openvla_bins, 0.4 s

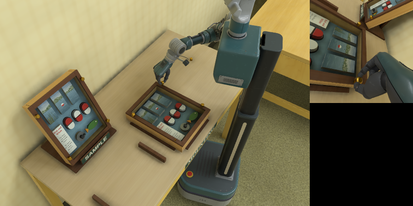R 41 -118 1690, 0 62 78, -83 44 -35, 6, tips 16 31 124, 16 58 125, 6 45 63, -10 42 56, -22 42 51. Base. Camera 1326, 0 -63 -77

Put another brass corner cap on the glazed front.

128 129 130 131 130 127 0 128 128 128 128 128 128 128 128 128 128 128 128 128 128 128 128 128 128
